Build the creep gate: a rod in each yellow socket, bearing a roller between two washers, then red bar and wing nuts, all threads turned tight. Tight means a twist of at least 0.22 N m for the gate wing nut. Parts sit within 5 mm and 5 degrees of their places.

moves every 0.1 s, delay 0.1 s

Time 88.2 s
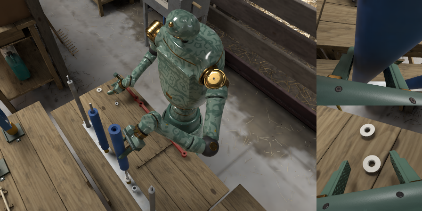C554 R411848542425564520526500597070e496790585 L455757371429558460451499587047e559754379

L501553501e512525512
L501554501
L501550501
L501545501
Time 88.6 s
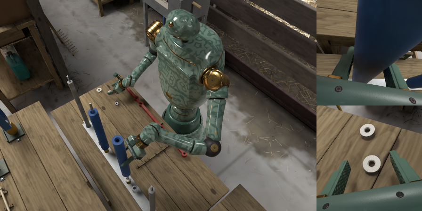C554 R411848542425564520526500597070e496790585 L455780371429558461452499587047e564764383

L501536501
L500525501
L500515500
L501508500
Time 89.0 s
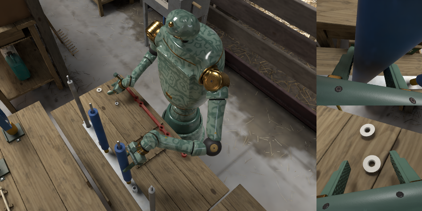C554 R411848542425563520526500597070e496790585 L455796371429558461452499587047e566769387

hold
hold
hold
hold
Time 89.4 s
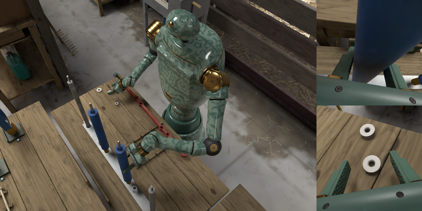C554 R411848542425563520526500597070e496790585 L455798371429558461451499587047e566770387

R497505501500500500486 L500501500500500500523
R494512502
R492518502
R493520502
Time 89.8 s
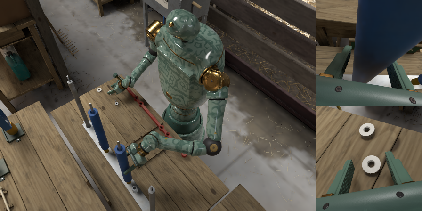C554 R410850542425563520526500597056e495791584 L455798371429558461452499587070e566770387

R496515502
R499509501
R501504500
hold
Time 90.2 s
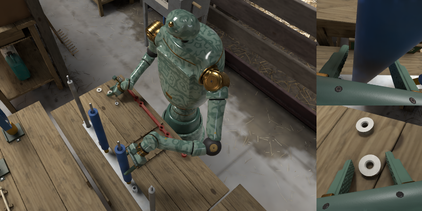C554 R408857543425563520526500597056e493792582 L455798371429558461451499587070e566770387

hold
R500500500500500500460 L507499504
R500500500500500500460 L515499508
R500500500500500500461 L525499513
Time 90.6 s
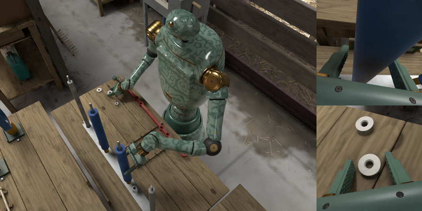C554 R408857543425563520526500597039e493792582 L456798371429558461452499587070e567770387

L530499517
L527499515
L519500511
L510500506
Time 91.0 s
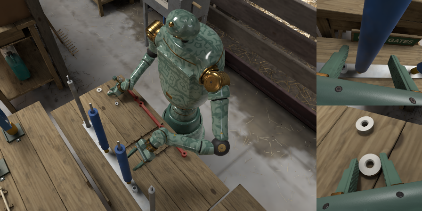C554 R408857543425563520526500597037e493792582 L467798377429558461452499587070e577769387

hold
hold
L500500500
R500499500 L500500501501499500500
R500494500 L500500503504497500500
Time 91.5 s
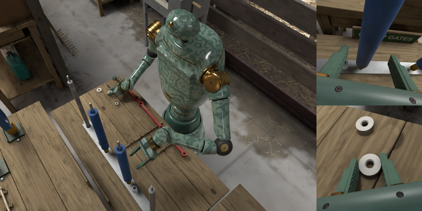C554 R408857543425563520526500597037e493792582 L469798379429558461452499587070e579769387

R500487500 L500501505507495499500
R501474496500498500500 L500502510513490497500
R503462488500496500500 L499503514518486495500
R507455474500492500500 L499503517522483494500
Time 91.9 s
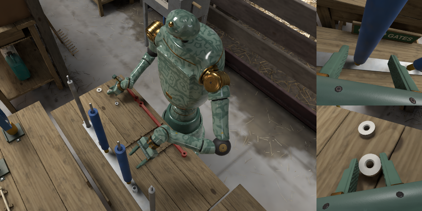C554 R408852542425563519525500597037e494791584 L469799381433564462445491583070e577771388

R511456460500488500500 L499504518524482494500e474513511
R514457449500485500500 L500504520524481494500
R514459445500483500500 L499503520524481494500
R515459443499482500500 L499502520524481494500
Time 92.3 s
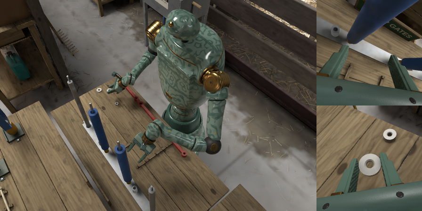C554 R413834527423564507510500600037e494791584 L469801388447580471425472560070e566776392

R516460443499482500500 L499504521523482494500
R517459442500482501500 L502507529522483495500
R516460442500483501500 L505510538521484495500
R516460443499483500500 L510515550520484495500
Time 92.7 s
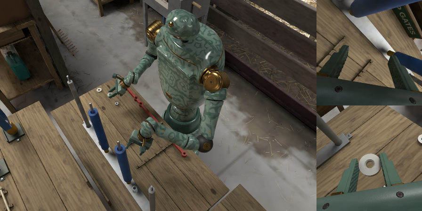C554 R419817504424564488484500599037e490794576 L468802398460591488411464527070e558778396

R517460443499482500500 L513519559519485495500
R518460444499482500500e490509453 L515522564518486496500
R518459444499482500500 L515522565518487496500
R518460444499483500500 L515522565518487496500e508522530
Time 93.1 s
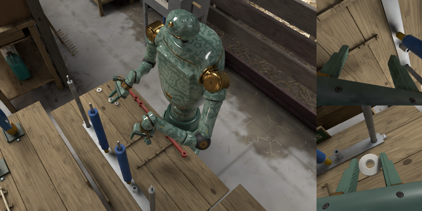C554 R426801480429564470461500592037e485799558 L473810421466594505406467497070e558784403

R517460444500483500500 L515522566518487496500e511522534
R518460444500482500500 L515521565518487496500e513521536
R519459444499482500500 L515521565518487496500e515520538
R519460444499482500500 L514521566518487496500e518519541
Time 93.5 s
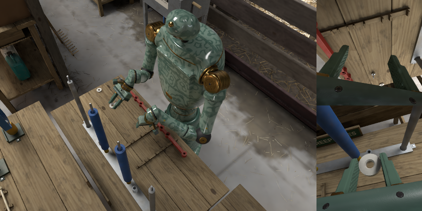C554 R434784457439564453439500579037e481798534 L479819448469592523407476472070e562793416

R518460445499483500500 L514520565517487496500e520515542
R519460446499483501500 L514521562517487496500e522512541
R520460446499483501500e482470455 L512523556515488497500e522508538
R520461446500482500500e469464461 L509527543512491498500e519505529
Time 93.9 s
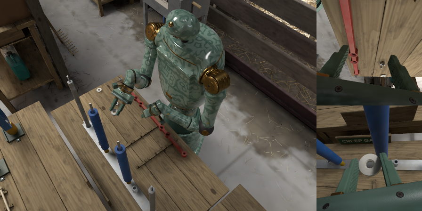C554 R442767433452563439421500562037e478790510 L485829475468586540414491450070e570799433

R519460445500482500500e461457466 L506530528508495499500e514502518
R518462446499483499500e460452471 L503526512
R519462447499483499500e463447474 L501518502501499500500
R519461448499483499500e467441476 L501509499
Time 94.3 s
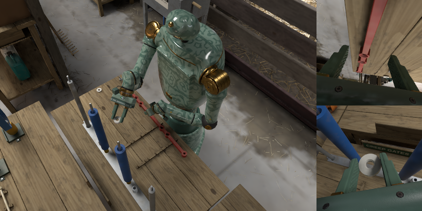C554 R450751410468564430409499540037e465773495 L488840488466581548418500442070e575800442

R517461450499484499500e474439479 L501503499
R512461456499487499500e482439482
R507463465499491500500e490446485
R502472478e494460492
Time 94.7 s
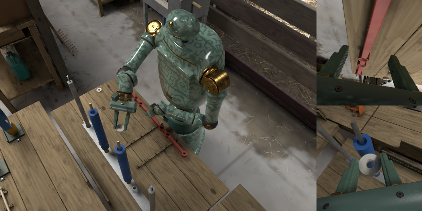C554 R457735390485564425402500519037e454747485 L488842488466581547419500441070e576800442

R499482488e494473498
R497491496499500499500e495486501
hold
hold
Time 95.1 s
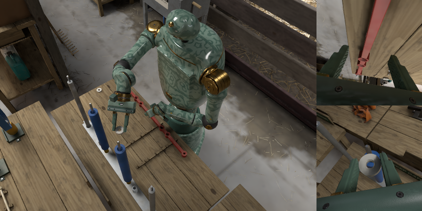C554 R458726383488563424401499515037e452734482 L488842488466581547419500442070e576800442

hold
R499500495
R499500488
R499500479e507483493
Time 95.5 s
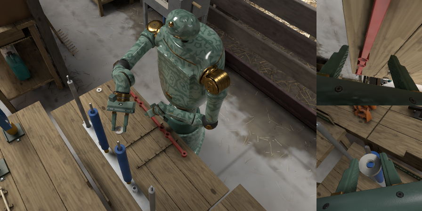C554 R458726383488563424401500515037e453734482 L488842488466581547419500442070e576800442

R498502474e509478491
R498505478e507482494
R499509486e503491498
R500514494e499502501
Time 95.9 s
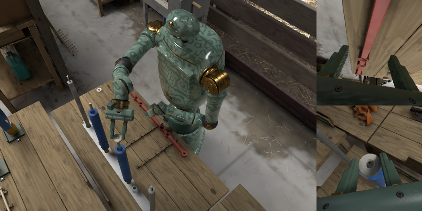C554 R457728373488564424401500515037e456726479 L488842488466581547419500441070e576800442

R500519499e497511503
R500525500
R500528500
R500526501
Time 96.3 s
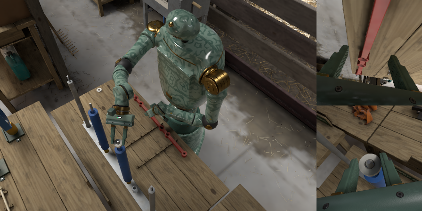C554 R457735372488563423401500515037e456730480 L488842488466581547419500442070e576800442

R501522501
R501516501
R501509500
R500504500
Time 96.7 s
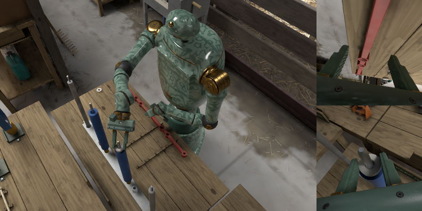C554 R457745372488563423401500515037e455736481 L488842488466581547419500442070e576800442

hold
hold
R500500500500500500519
hold
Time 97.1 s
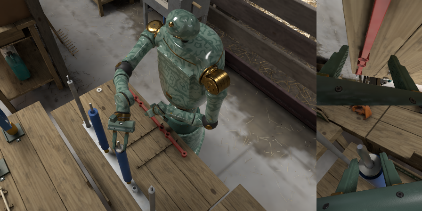C554 R457746372488563423401500515037e455736481 L488842488466581547419500442070e576800442

hold
R501500501
R501499504
R501498508
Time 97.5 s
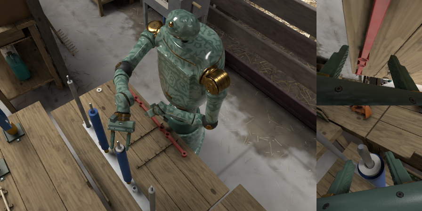C554 R457746372488563423401500515056e455736481 L488842488466581547419500442070e576800442

R502498517
R503499529500501500500
R499504539500503500500
R492511546500507500500
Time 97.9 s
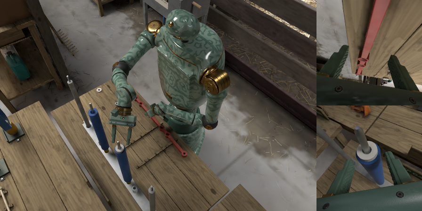C554 R458746381487563423401500516056e450740485 L488842488466581547419500442070e576800442

R485520550500510500500
R479527554500512500500
R476531556501514500500
R475532557501515500500e486530545
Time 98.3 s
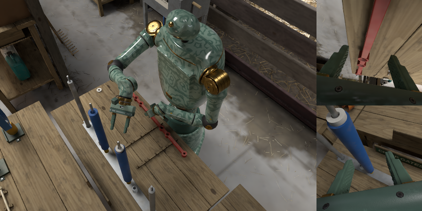C554 R451754401476562425405500530056e440751500 L488842488466581547419500442070e576800442

R476533557501515500500e490530547
R476532556500514500500e493527548
R475532556500514500500e495523550
R475533557501515500500e498520552
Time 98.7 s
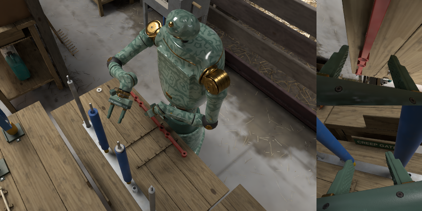C554 R441768425462562432413500549056e435762520 L488842488466581547419500442070e576800442

R475532557501515500500e501516553
R475532558500515500500
R475532558500515500500
R475533558501515500500
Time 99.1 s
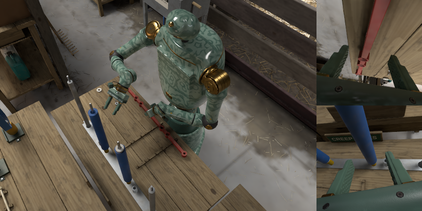C554 R431781448448562441425500566056e435769542 L488842488466581547419500442070e576800442

R476532558501515500500
R476532557500515500500
R476532557500515500500
R477532557500515500500
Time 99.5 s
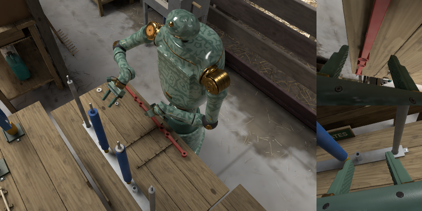C554 R420794472437562453440500580056e438769565 L488842488466581547419500442070e576800442

R477532558501515500500
R477532558501515501500
R477532558501515501500
R478531557500514500500
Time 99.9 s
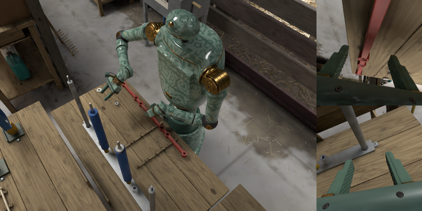C554 R411808496428562467458500591056e442763583 L488842488466581547419500442070e576800442

R478531557500514500500
R478532558500515500500
R478531558500515500500
R478531559501515500500
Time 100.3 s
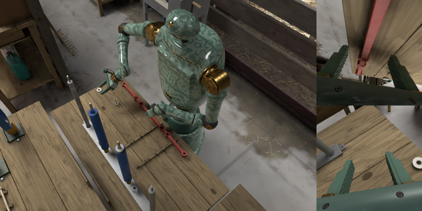C554 R401821520423561482478500597056e446756594 L488842488466581547419500442070e576800442

R479532556501514500500
R481533554500514500500
R484533545500511500500
R489534530501508500500
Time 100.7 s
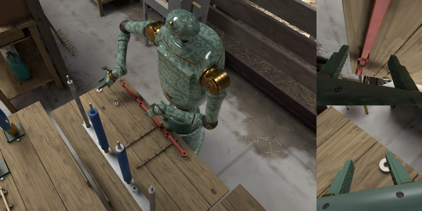C554 R392835543421561497497501600056e448754598 L488842488466581547419500442070e576800442

R495531516
R499523506500502500500
R501513501
R501505499500500500500
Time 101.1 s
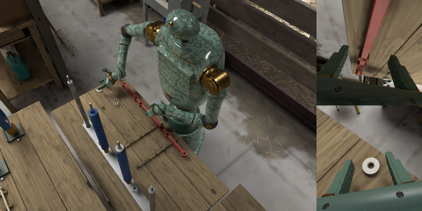C554 R390846549421561502503500600056e450760595 L488842488466581547419500442070e576800442

R501501499
hold
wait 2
R496505500e497503496
R493512499e497507492
